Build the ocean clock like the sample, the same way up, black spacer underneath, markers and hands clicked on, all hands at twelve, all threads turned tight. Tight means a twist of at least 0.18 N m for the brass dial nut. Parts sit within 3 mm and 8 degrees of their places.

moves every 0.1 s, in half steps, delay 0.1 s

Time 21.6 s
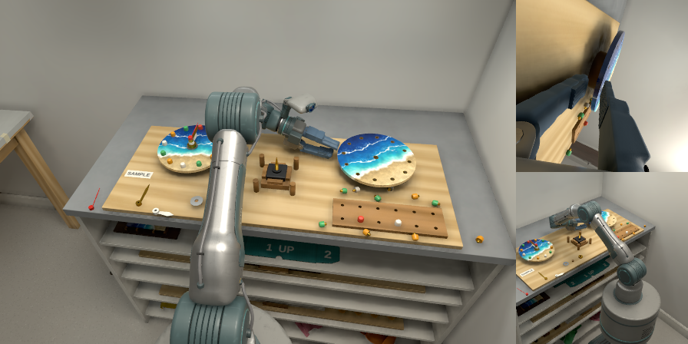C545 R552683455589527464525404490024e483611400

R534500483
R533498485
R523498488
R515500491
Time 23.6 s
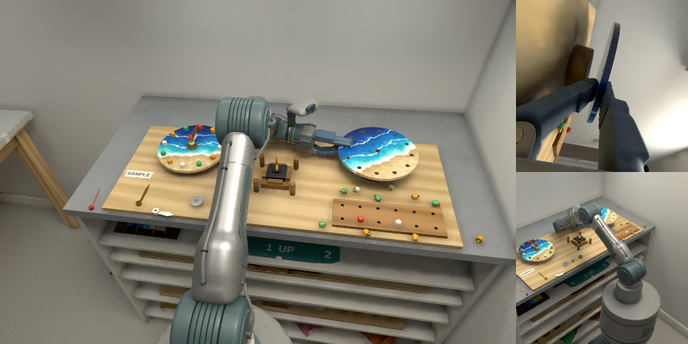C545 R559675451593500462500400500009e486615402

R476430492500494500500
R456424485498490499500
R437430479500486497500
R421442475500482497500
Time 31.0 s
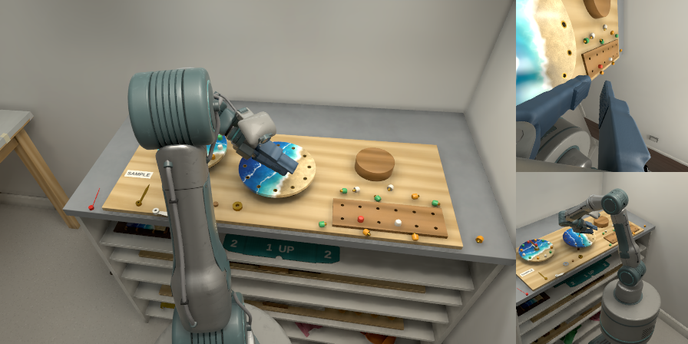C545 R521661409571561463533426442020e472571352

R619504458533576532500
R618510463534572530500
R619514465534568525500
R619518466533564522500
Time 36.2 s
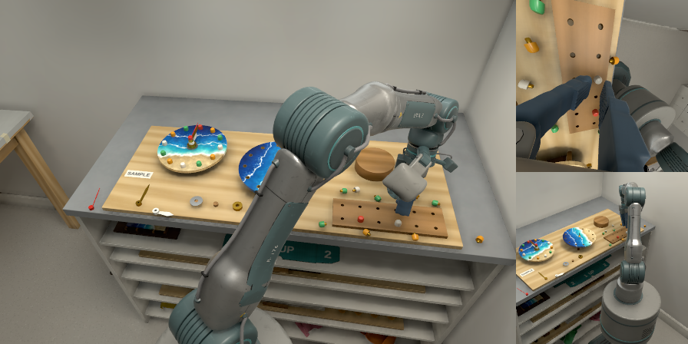C545 R580681391489596473464471411019e518584353

hold
hold
R493512493
R489528486
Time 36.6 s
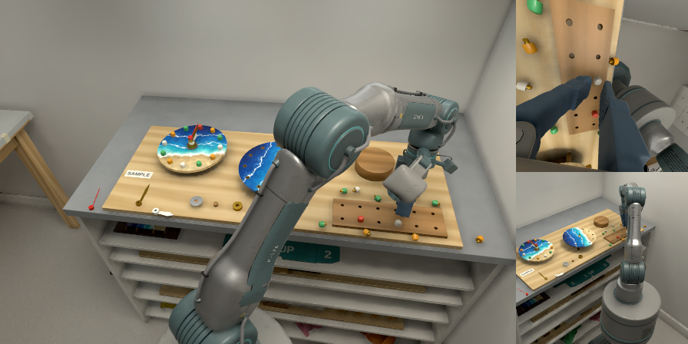C545 R580683390489596473464471411019e518584353

R491534485
R493532488
R494526494
R496520498
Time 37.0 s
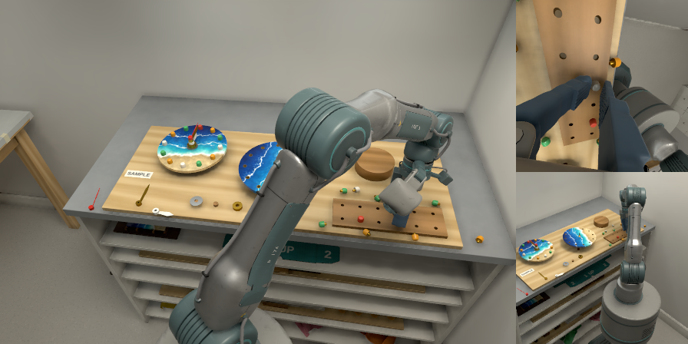C545 R579690388489596473464471411019e519585353

R497510499
hold
R496500498500500500493
hold
hold
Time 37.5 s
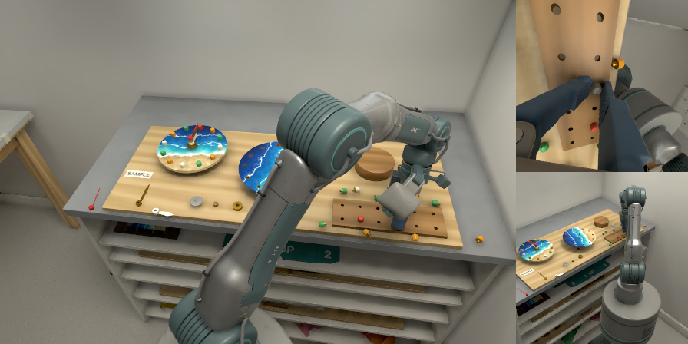C545 R579691388489596474464472411018e519585353

hold
hold
hold
R498480497500500500497
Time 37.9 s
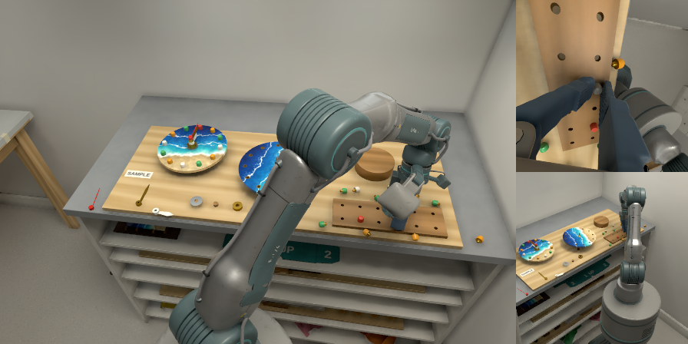C545 R579691388489596473464471411014e519585353

R491460501499498498500
R461446510501482497500
R426446522502462496500
R398452530501444497500
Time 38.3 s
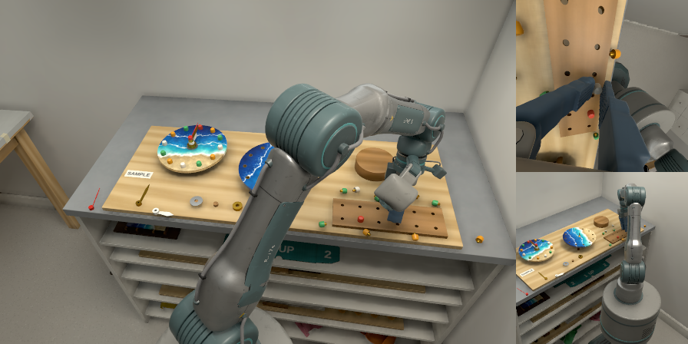C545 R571682391494596473476472407014e510579351

R383462537499434498500
R376470539500426500500
R375474539500420500500
R375476541498414498500
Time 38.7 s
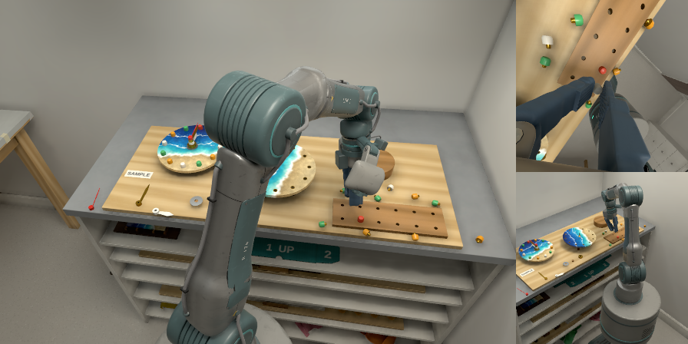C545 R545676399511596474527472408014e491571345

R375480544498412498500
R374482543499412498500
R374486543498412499500
R373490545498414499500
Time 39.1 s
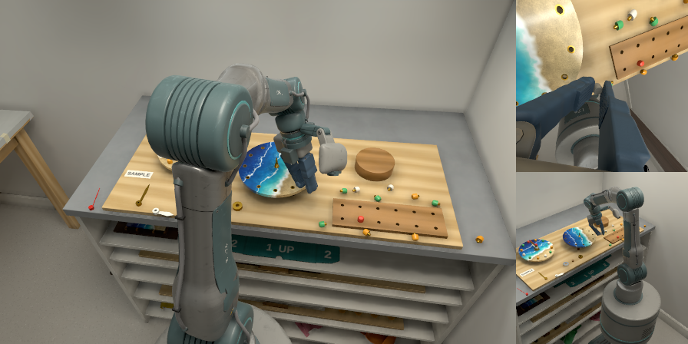C545 R518672408528595485577468445014e477567337

R374496545497418497500
R390508539494430499500
R412518531493446499500
R451526517496470500500
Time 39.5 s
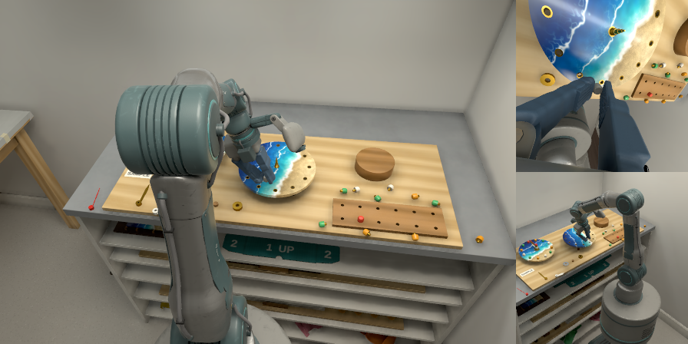C545 R495674417535593497593464492014e471566336

R483526505499490502500
R500516500
hold
hold
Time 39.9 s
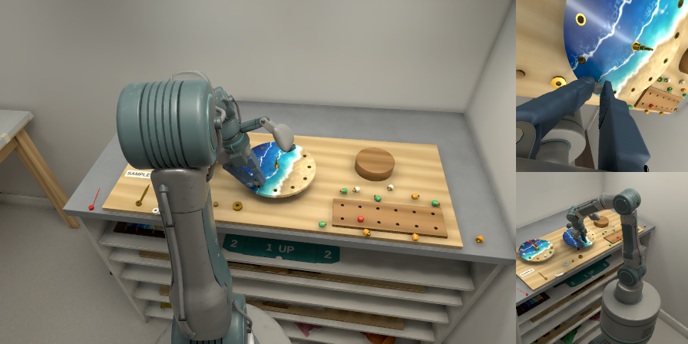C545 R493678418535594498594465496014e470567338

R500498498
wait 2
R501500498
hold
R501498498
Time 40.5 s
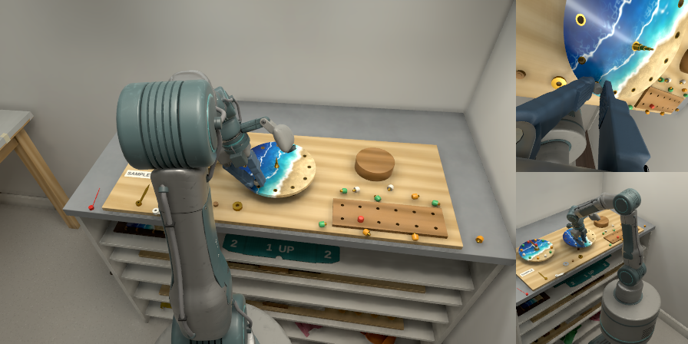C545 R493678418535594498594465496014e471567338

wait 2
R502500500
R504504499
R505506497
R503506495
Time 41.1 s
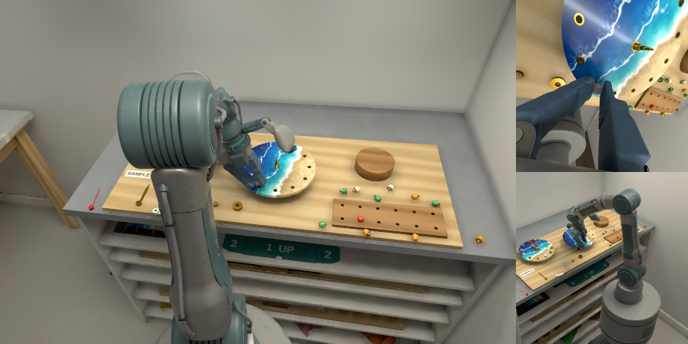C545 R493679418535594498594465496014e471567338

R501506496
R500506498
hold
hold
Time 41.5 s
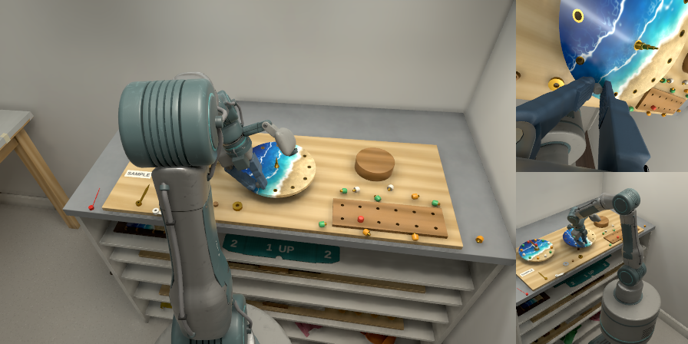C545 R493680417535594498594465496014e471567339

hold
R500498498500500500506
hold
hold
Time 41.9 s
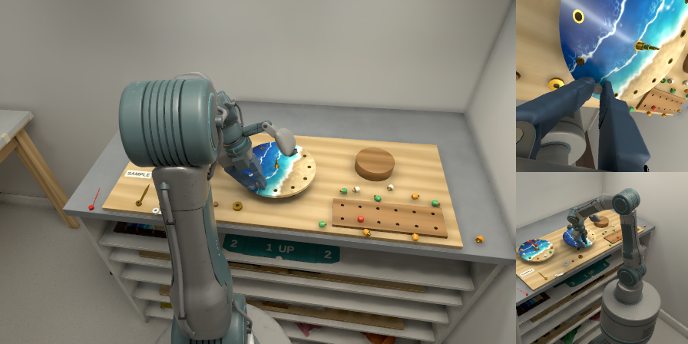C545 R493680417535594498594465496019e471567339

hold
R500488498
R501470498502502501500
R522456488507520502505
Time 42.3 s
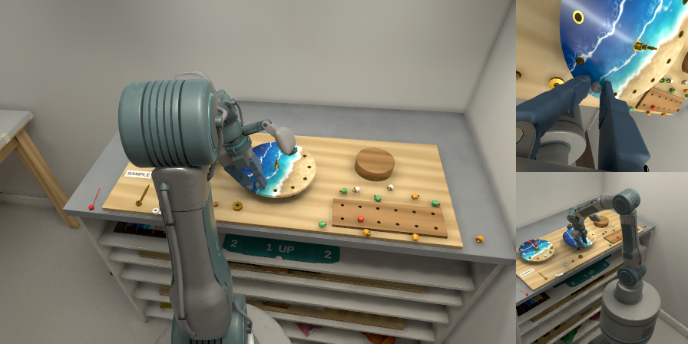C545 R493678418534594499594466496020e471567337

R555454474514550505500
R586464461519576507497
R604476452518594507500
R607486450516602507500
